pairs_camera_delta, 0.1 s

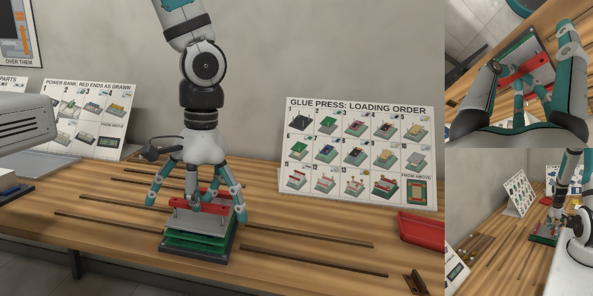R -45 102 496, -5 95 32, 23 -30 92, 15, tips 0 -17 146, 90 -29 145, 9 11 146, -9 11 146, -89 -29 145. Base. Camera 361, 4 -95 -32

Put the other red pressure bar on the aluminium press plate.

position x=+0 y=+6 z=+2 grip=-15 thumb thumb_x=+0 thumb_y=+14 thumb_z=-8 index index_x=+0 index_y=+0 index_z=+0 middle middle_x=+1 middle_y=-10 middle_z=-4 ring ring_x=+0 ring_y=-9 ring_z=-4 little little_x=-1 little_y=+0 little_z=+0 | base forward=+0 left=+0 turn_left=+0.0
